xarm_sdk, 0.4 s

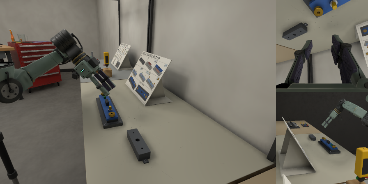R 619 -230 975, 55 -32 -77, 61 78 11, 45. Camera 425 -815 1206, 47 80 -37, 86 -50 2
arm.set_servo_cartesian([619.0, -229.7, 975.2, 172.0, 39.0, 137.0])
arm.set_gripper_position(321)

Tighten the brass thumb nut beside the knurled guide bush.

finish()
